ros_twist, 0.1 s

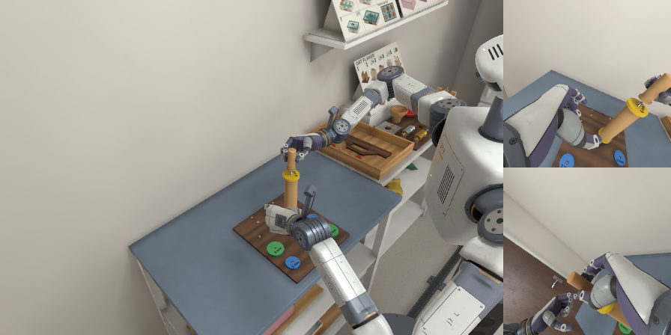R 527 -151 359, 27 96 -12, 96 -27 0, 20, tips 14 28 124, 23 63 125, 7 63 125, -10 43 56, -22 42 51. L 542 -3 271, -8 -82 -57, -100 10 0, 47, tips 15 -4 124, 15 -89 125, 6 -44 74, -10 -40 66, -21 -39 59. Base. Camera 480 733 1009, 16 -77 -61, -99 -16 -5

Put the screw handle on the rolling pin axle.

right_twist: {linear: {x: 0.001, y: -0.001, z: -0.019}, angular: {x: 0.04, y: -0.03, z: 0.00}}
right_gripper: {position: 0.005}
right_thumb: {thumb_x: 0.000, thumb_y: 0.000, thumb_z: 0.000}
right_index: {index_x: 0.000, index_y: 0.000, index_z: 0.000}
right_middle: {middle_x: 0.000, middle_y: 0.000, middle_z: 0.000}
right_ring: {ring_x: 0.000, ring_y: 0.000, ring_z: 0.000}
right_little: {little_x: 0.000, little_y: 0.000, little_z: 0.000}
left_twist: {linear: {x: 0.000, y: 0.000, z: 0.000}, angular: {x: 0.00, y: 0.00, z: 0.00}}
left_gripper: {position: 0.048}
left_thumb: {thumb_x: 0.000, thumb_y: 0.000, thumb_z: 0.000}
left_index: {index_x: 0.000, index_y: 0.000, index_z: 0.000}
left_middle: {middle_x: 0.000, middle_y: 0.000, middle_z: 0.000}
left_ring: {ring_x: 0.000, ring_y: 0.000, ring_z: 0.000}
left_little: {little_x: 0.000, little_y: 0.000, little_z: 0.000}
cmd_vel: {linear: {x: 0.000, y: 0.000}, angular: {z: 0.00}}
